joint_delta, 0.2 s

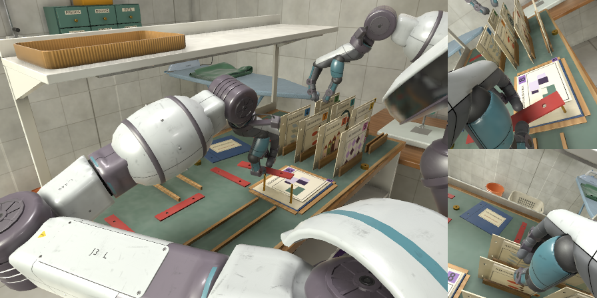R joints 146 66 -88 105 97 -70 29, 740 -293 227, -8 18 -98, 96 27 -3, 19, tips 21 48 153, 30 88 155, 13 88 158. L joints 117 45 -67 126 81 -73 26, 603 3 104, -3 -2 -100, -56 83 0, 9, tips 24 -37 133, 27 -77 135, 9 -55 81. Torso joints 284. Base. Camera -23 404 519, 82 -37 -43, -42 -91 -2

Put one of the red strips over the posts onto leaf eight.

R462545510523479607454501t501500500i499502500m500499499 L498467500469541515417491t500497499i500503499m500500500 T499 B500500500
